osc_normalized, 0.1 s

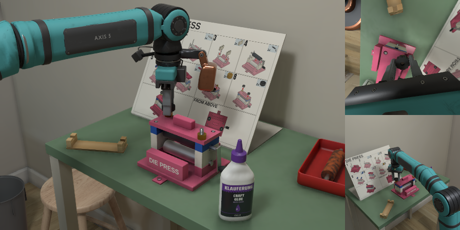R 651 -311 139, 0 0 -100, 96 29 0, 34. Camera -274 -767 578, 82 40 -41, 43 -90 -1

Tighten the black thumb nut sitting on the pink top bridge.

[0.000, 0.000, 0.000, -0.006, -0.002, -0.323, 0.57]
